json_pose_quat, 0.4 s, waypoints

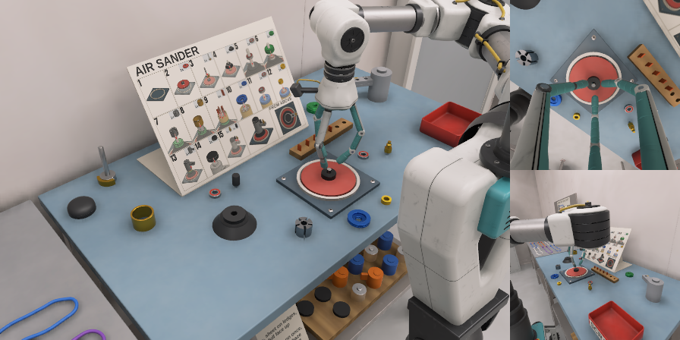R 414 -105 70, 0 0 -100, 36 -93 0, 30, tips 0 -22 199, 18 10 200, -19 11 200. Base. Camera -178 517 705, 64 -45 -62, -58 -81 -1
{"arm": {"position": [0.414, -0.105, 0.070], "rotation": [0.000, 0.983, 0.181, -0.001], "gripper": 0.030, "thumb": [0.000, -0.022, 0.199], "index": [0.018, 0.010, 0.200], "middle": [-0.019, 0.011, 0.200]}, "base": [0.000, 0.000, 0.000]}

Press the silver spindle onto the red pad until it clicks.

{"arm": {"position": [0.478, -0.122, 0.141], "rotation": [-0.002, 0.949, 0.315, -0.001], "gripper": 0.015, "thumb": [0.000, -0.013, 0.197], "index": [0.006, 0.003, 0.197], "middle": [-0.007, 0.004, 0.197]}}
